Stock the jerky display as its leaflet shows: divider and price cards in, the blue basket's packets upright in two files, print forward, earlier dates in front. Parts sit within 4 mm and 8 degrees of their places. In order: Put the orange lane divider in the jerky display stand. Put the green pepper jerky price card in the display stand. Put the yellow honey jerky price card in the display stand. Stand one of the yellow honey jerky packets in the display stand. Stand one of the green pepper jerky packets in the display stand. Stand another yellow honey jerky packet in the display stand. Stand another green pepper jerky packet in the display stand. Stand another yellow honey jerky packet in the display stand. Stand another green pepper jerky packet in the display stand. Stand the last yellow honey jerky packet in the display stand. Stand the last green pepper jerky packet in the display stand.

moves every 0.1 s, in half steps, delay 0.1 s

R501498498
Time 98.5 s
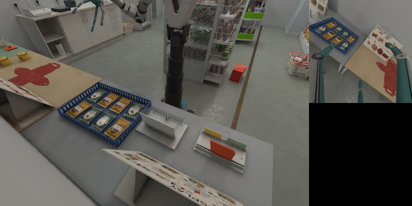C542 R394558511470564429408498538175t500404700i583548700m417548700e470568604

B500503501
B499510503
B497520507
B495531511
B493541514
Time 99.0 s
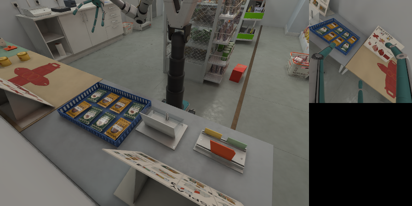C542 R397558508471564429407499537175t500404700i583548700m417548700e473568602

B492550517
B491557520
B490562522
B489566524
B489569525
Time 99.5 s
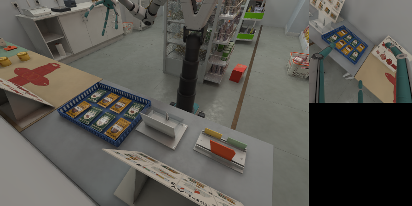C542 R424558485475564427405498531175t500404700i583548700m417548700e490568586

B489571526
B488571525
B488570525
B489567524
B490562522
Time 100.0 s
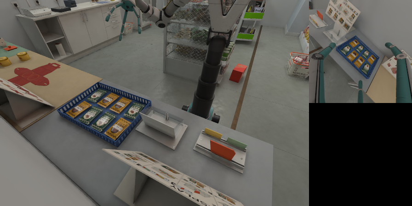C542 R460557459482564425402498522175t500404700i583548700m417548700e516568566

B491556519
B492548517
B494540514
B495530511
B497520507
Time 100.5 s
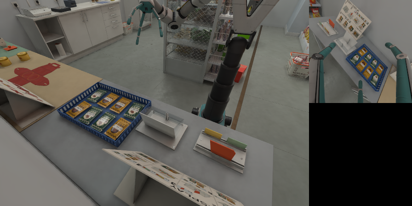C542 R486557443486564424401498516175t500404700i583548700m417548700e537568552

B499510504
hold
hold
hold
hold
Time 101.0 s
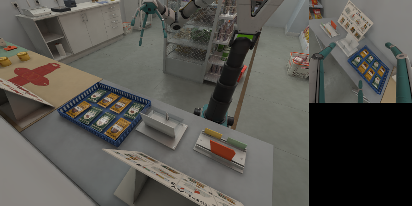C542 R489558440488564424401498515175t500404700i583548700m417548700e542568549

hold
hold
R505496496500500500500
R504496493498502496500
R504496489494504494500
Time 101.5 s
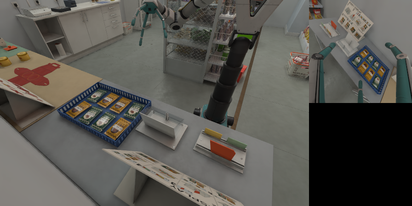C542 R489558440487564424401498515175t500404700i583548700m417548700e542568549

R509496482490506489500e505506496
R513494475489508484500e504506498
R515492467485510479500e505506496
R516488461480512474500e507510492
R521488454476514467500e510514492
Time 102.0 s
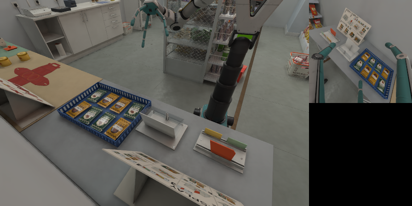C542 R491556435490559420403510520175t500404700i583548700m417548700e542569548

R524484449473516460500e509518489
R527480444471518455500e510520487
R527476439468518448500e511520486
R528472438465520442500e514522485
R528470438463520433500e516524484
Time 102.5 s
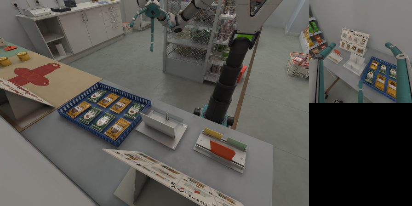C542 R496552423496543410415545526175t500404700i583548700m417548700e543572546

R530466439462520428500e518528483
R529460436460518420500e517528480
R528458438459518413500e518530478
R524456440457516404500e520530475
R522456443457514397500e523532474
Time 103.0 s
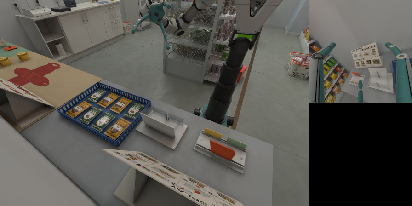C542 R502543409500517402459590516175t500404700i583548700m417548700e546577543

R516454446455512392500e524532472
R511458451457508385500e525532471
R506462455455504380500e526532469
R500468458454502374500
R493476461454498370500
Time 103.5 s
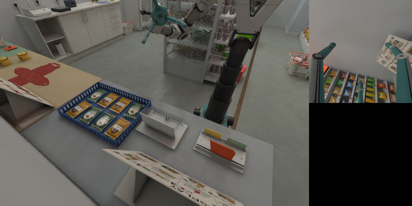C542 R504532398494487401541590485175t500404700i583548700m417548700e550582537

R488486465454496367500
R486498466453494364500
R485510467452492362500
R485522467452490362500
R487536467451490361500e530532457
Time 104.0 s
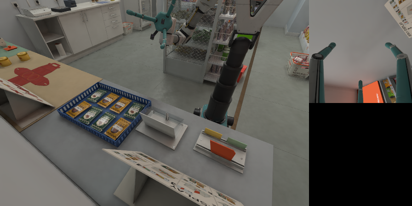C542 R500529391474469409596505471175t500404700i583548700m417548700e555588531

R492546463451490363500e530532455
R500554461450492365500e525528454
R510560457451492368500e518524455
R521568454450494370500e515520455
R531572453451496375500e511518455
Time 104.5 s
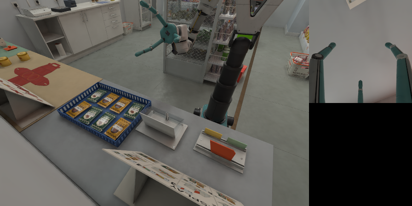C542 R497541383450476417551415494175t500404700i583548700m417548700e561595521

R540576452454498379500e510516457
R551580454457500381500e507514457
R561582457460502385500e506512459
R572582462464504390500e505512461
R580582464468508394500e504510463
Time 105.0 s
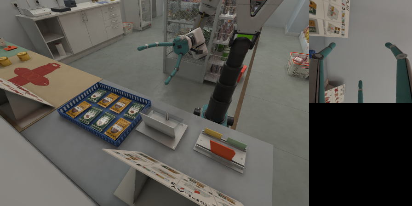C542 R506560373439500421466410526175t500404700i583548700m417548700e565599511

R587578468472510399500e503510460
R591574473477514407500e502508462
R594568479480514413500e504508463
R594564487486516419500e503506467
R594560491487516425500e503506467
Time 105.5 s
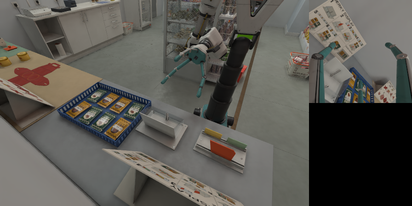C542 R524579367442528424421460546175t500404700i583548700m417548700e567601502

R594554496490518431500e502504469
R589548500493518438500e503504472
R584542504496518444500e503502472
R578536507498518452500e504502474
R569530509500516458500e502502478
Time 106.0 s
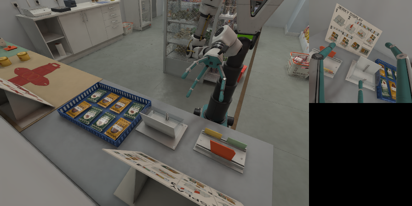C542 R544592367451550428419503558175t500404700i583548700m417548700e569603495

R562526509501514463500e502502480
R555520510501512468500e500502484
R548518510501512475500e501500487
R539512509502510480500e500500488
R530508509502508485500e501500491
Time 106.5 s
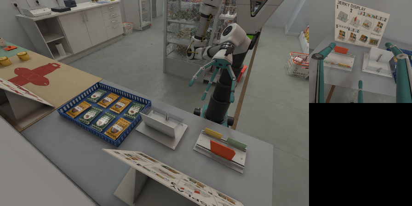C542 R556598369458561433428523566175t500404700i583548700m417548700e570603491

R522506506502506489500e500500496
Re498500499
hold
R503498502
hold
hold
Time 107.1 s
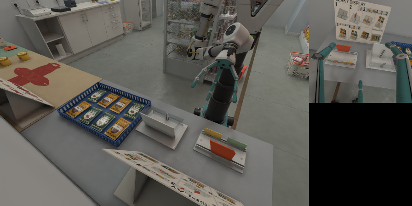C542 R559600370459564435432526569175t500404700i583548700m417548700e570603489

hold
hold
R503496502
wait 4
R504502500e533510508
R504512500e574522512
R504526500e579536512
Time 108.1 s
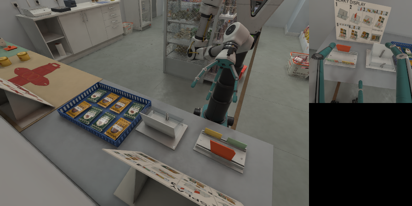C542 R559600371459564435432526569175t500404700i583548700m417548700e571603489

R503536502e549544508
R502544501e514548504
R499548502e501550503
R502544501e499548502
R503536502e499540502
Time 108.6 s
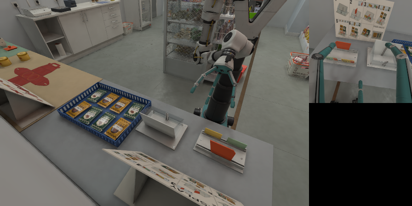C542 R560608371459564435432526569175t500404700i583548700m417548700e581612491

R503524502e500528500
hold
R502502501
hold
hold
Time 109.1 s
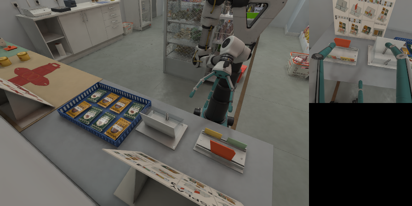C542 R560613371459564435432526569175t500404700i583548700m417548700e581618491

R503500499500498500500
R503498490505488503500t500506500i495497500m505497500
R504498481513478510500t500512500i490494500m510494500
R506498466521462515500t500512500i490494500m510494500
R508498456527450521500t500511500i491495500m509495500e425492439
R509498450531442523500t500511500i490495500m510495500e413486424
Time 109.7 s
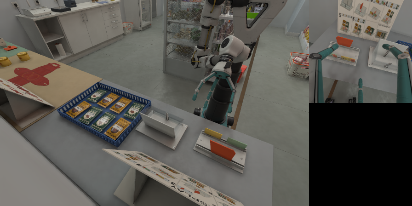C542 R560613368463566435424519562157t500415700i574542700m426542700e577618487

R510496445534438525500t500511500i490495500m510495500e411480416
R511496443535438523500t500511500i491494500m509494500e418472411
R512496442535436523500t500511500i491494500m509494500e423466407
R512498444535436523500t500511500i490494500m510494500e427460407
R512498444534436525500t500511500i490495500m510495500
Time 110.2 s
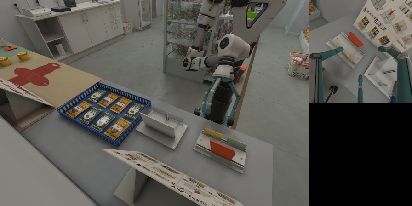C542 R563614356478577440403492524123t500433700i560534700m440534700e560613469

R512496442534438525500t500511500i490495500m510495500
R513496440534438525500t500511500i490494500m510494500
R513496440535438523500t500512500i490494500m510494500
R514496441535436523500t500512500i490494500m510494500
R514496441535436523500t500512500i490494500m510494500
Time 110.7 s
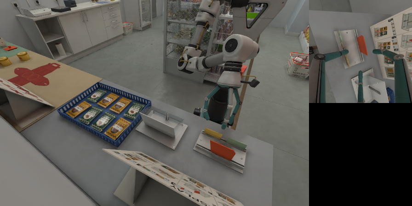C542 R566615344488588454407473474087t500451700i544525700m456525700e548603448

R516496442534438525500t500512500i490494500m510494500
R515498444532440524500t500512500i489494500m511494500e483426413
R513498447529444522500t500513500i489494500m511494500
R511498458525454517500t500513500i489494500m511494500
R510496468518466513500t500506500i490494500m510494500
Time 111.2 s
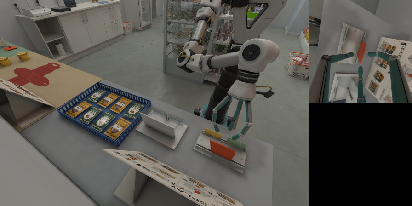C542 R568616333488595472435471429049t500471700i527516700m473516700e544587428

R508498484510480506500t500505500i495497500m505497500
Rt500503499i498499499m502499499
R503498499t500508498i494496498m506496498
Rt500501500i499499500m501499500
Rt500498501
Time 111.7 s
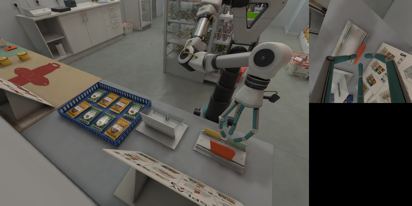C542 R569616329487597478449475418026t500482699i518510699m482510699e545582422

R502500501502500501500i502501501m498501501
R495510492510500495500
R490522482521500489500
R484532472526502483500
R483536471530502481500
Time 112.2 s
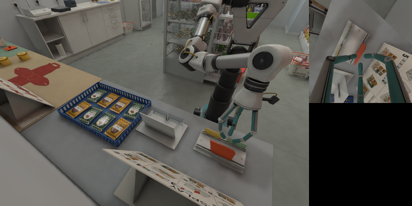C542 R568617328489598483448480417027t500480700i517510699m483510699e546580420

R487542478524500484500
R493546489516500489500
R499554497
R502556501
R502558504500500500500
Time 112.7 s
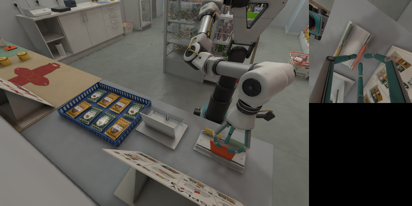C542 R566627325500600500447500415027t500480700i517510699m483510699e550575413

R505552503
R502536504
hold
hold
hold
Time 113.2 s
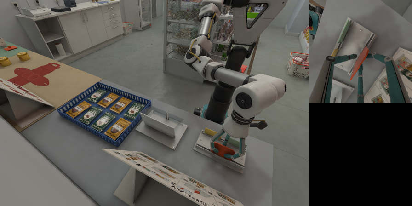C542 R566638325500600500447500415027t500480700i517510699m483510699e552578415

Rt500502501i497499501m503498501
Rt500503501
Rt500504501i497498501
R503498502t500505500i496497500m505498500
Rt500506499i495497500m505497500
Rt500507498i495497499m505497499
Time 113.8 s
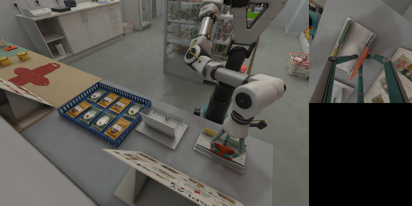C542 R566638325500600500447500415018t500485701i514508701m486508700e551578415

Rt500507498i496498499m504498499
Rt500506499
Ri497498499m503498499
Rt500505500i496497499m504496499
Rt500506499i495495499m504495499
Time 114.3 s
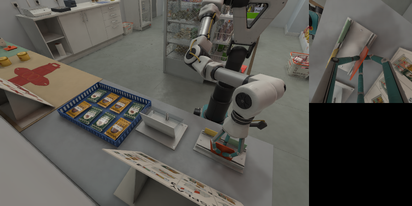C542 R567638325500600500447500415007t500492700i509506700m491506700e552578415

Rt500507498i495494498m504494499
Rt500508497i496494498m504494498
R502494501i496493498m503493498
R502472501
R502448501500498500500
R494430506500490500500
R484428516500480500500e466476498
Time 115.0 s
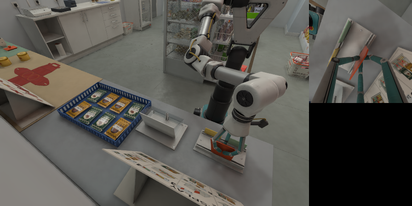C542 R566634325500600500447500415005t500492700i508505700m492505700e551578415

R464426529500462500500e433466511
R445426541500444500500e396446522
R432422550502430501500e374424532
R429422556502426501500e366404536
R429422556502424501500e372390542
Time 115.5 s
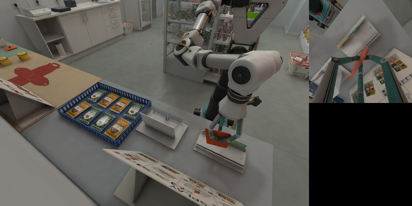C542 R558619331500600499475499403005t500492700i508505700m492505700e535569418

R426426558503424499500e381382550
R419438565503424499500e395398563
R406452574501424498500e407426577
R395474586501424498500
R382490595501424498500
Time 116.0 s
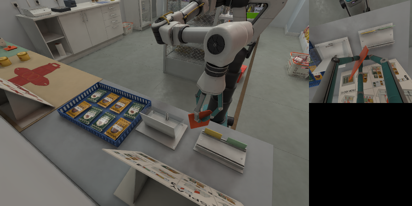C542 R541605344499600499531500405005t500492700i508505700m492505700e510548430

R376502601503424499500
R379508600503426499500
R398516584502438501500
R422528563502452501500
R453544539502470501500
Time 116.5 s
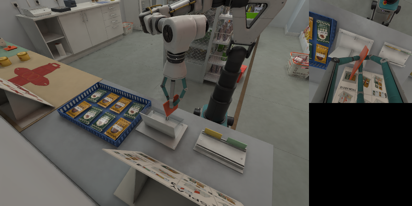C542 R515605364500600499576500435005t500492700i508505700m492505700e496544454

R473556521502482501500
R488560509
R496558502
R502540501
hold
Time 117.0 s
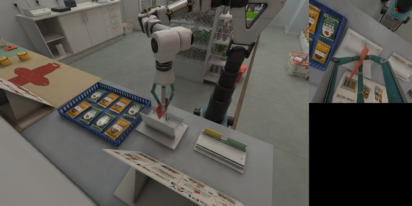C542 R507617369500600500584500447005t500492700i508505700m492505700e495547460

hold
hold
R504502500501498503500
R505506499500496504500
R505510499
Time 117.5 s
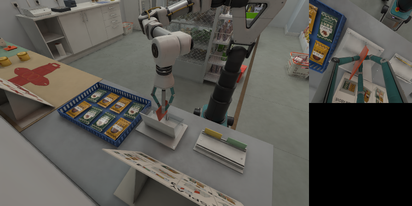C542 R507620369500600500584501447005t500492700i508505700m492505700e495548460

R504512500501498503500
R502514501
R502514501e500500500
R502508501
hold
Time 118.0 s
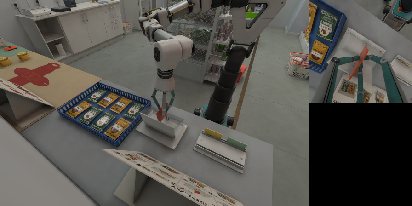C542 R508623369498600501585502448005t500492700i508505700m492505700e495549459

R503498502
hold
hold
R503500502497500501500
R506504506495500501500
R508506507493500503500
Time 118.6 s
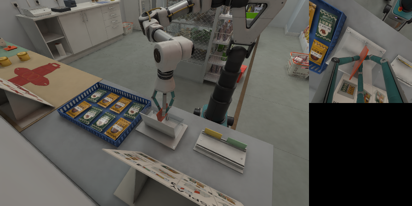C542 R508624369498600500585502448005t500492700i508505700m492505700e495549460

R506508506
R505510503
R503512502
R503512502
R502512501
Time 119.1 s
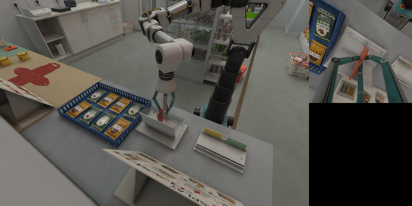C542 R508627370496600498585502448005t500492700i508505700m492505700e495550462

R503510499
R503510499
R504508500
R503508502
R502506501
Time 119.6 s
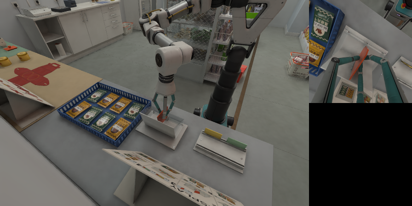C542 R508629370497600498585502448005t500492700i508505700m492505700e495551462

R502504501
R502502501
R503502502
R503502502
R503502502
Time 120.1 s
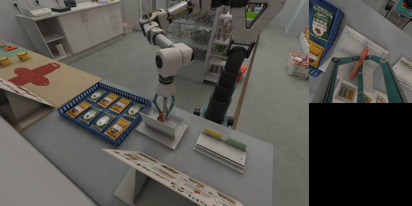C542 R508631370496600498585502448005t500492700i508505700m492505700e495552462

hold
R502500501
R502502501
hold
R503504502
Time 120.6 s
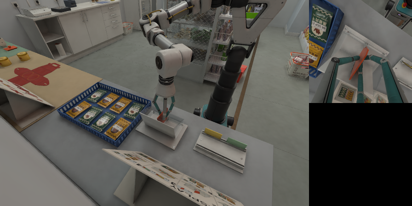C542 R508632370496600498585502448005t500492700i508505700m492505700e496552462

R503506502
R503510502
R503510502
R503512502
R503510502
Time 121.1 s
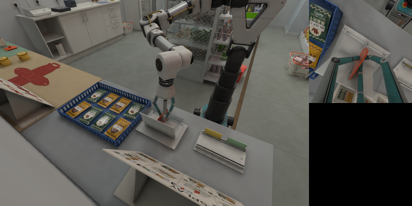C542 R508634370497600498585502448005t500492700i507505700m492505700e496553462

R503512502
R503510502
R503510502
hold
R502496501
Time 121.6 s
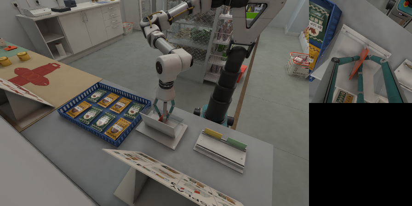C542 R508637370496600498585502448004t500492700i507505700m492504700e496554462

hold
hold
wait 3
R503498502t500504498i500500499m501500499
Rt500502500
R503500502t500500501i500499500m500499500
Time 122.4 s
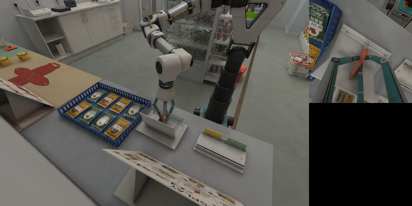C542 R508637370496600498585502448006t500492700i508506700m491506700e496554462

R503498502t500499500i501499500m499499500
R503490502t500498499i502500500m498500500
R502468501t500498499m498501500
R502440501t500497500i504501500m497501500
R502412501t500492500i507503500m494504500
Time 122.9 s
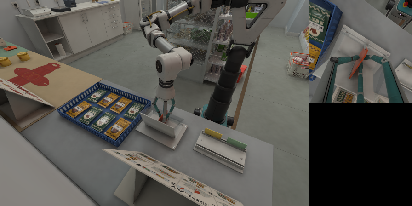C542 R508634370497600498585502448010t500489700i510506700m489506700e496554462

R506404501498504499500t500488500i511506500m490506500
R516416500496516495500t500485499i513508499m487508499
R528440500492532490500t500484500i514508500m486508500
R542464500485548486500t500483500i515509500m485509500
R551478500481560481500t500483500i515509500m485509500
